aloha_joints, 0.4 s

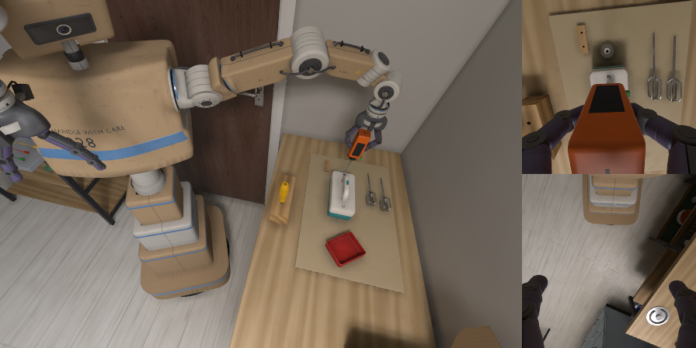R joints 155 -13 -107 72 -85 69 78, 284 -11 471, 0 0 -100, 0 100 0, 126, tips 0 -74 146, 0 74 147. L joints 151 59 102 52 39 60 14, 136 789 244, -1 0 -100, 47 88 0, 35, tips 0 25 145, 0 -27 146. Torso joints 550. Base. Camera 650 305 838, -60 15 -78, 21 98 3
[2.635, 1.034, 1.788, 0.902, 0.683, 1.051, 0.242, 0.28, 0.000, 0.025, 0.145, 0.000, -0.027, 0.146, 2.711, -0.218, -1.860, 1.264, -1.478, 1.202, 1.365, 1.00, 0.000, -0.074, 0.146, 0.000, 0.074, 0.147, 0.550, 0.000, 0.000, 0.000]

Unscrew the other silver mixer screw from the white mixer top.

[2.595, 1.052, 1.807, 0.917, 0.682, 0.999, 0.236, 0.16, 0.000, 0.001, 0.136, 0.000, 0.008, 0.131, 2.711, -0.219, -1.861, 1.263, -1.478, 1.203, 1.365, 1.00, 0.000, -0.074, 0.146, 0.000, 0.074, 0.147, 0.550, 0.000, 0.000, 0.000]
